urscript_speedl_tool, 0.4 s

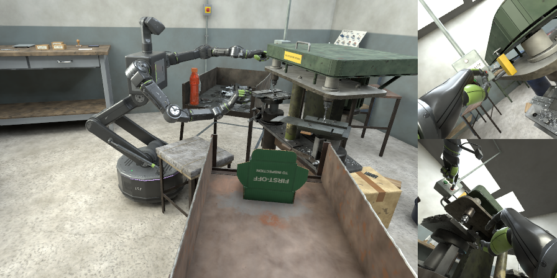R 260 453 1638, 100 1 3, 1 -100 0, 17, tips 15 24 124, 15 69 126, 6 44 74, -10 40 66, -21 39 60. L 392 283 1870, 71 70 -6, -70 72 6, 0, tips 33 -78 95, 29 -109 122, 6 -40 64, -10 -38 59, -22 -37 55. Base. Camera 1253, 1 41 91, 100 -2 0

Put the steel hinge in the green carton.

speedl(in_tool([0.001, 0.000, 0.000, 0.00, 0.00, 0.00]), a=5) # right
rq_move(211) # right
set_thumb([0.000, 0.000, 0.000]) # right
set_index([0.000, 0.000, 0.000]) # right
set_middle([0.000, 0.000, 0.000]) # right
set_ring([0.000, 0.000, 0.000]) # right
set_little([0.000, 0.000, 0.000]) # right
speedl(in_tool([0.052, 0.086, -0.083, -0.06, 0.00, 0.00]), a=5) # left
rq_move(255) # left
set_thumb([0.000, 0.000, 0.000]) # left
set_index([0.000, 0.000, 0.000]) # left
set_middle([0.000, 0.000, 0.000]) # left
set_ring([0.000, 0.000, 0.000]) # left
set_little([0.000, 0.000, 0.000]) # left
set_base([0.000, 0.000, 0.000])
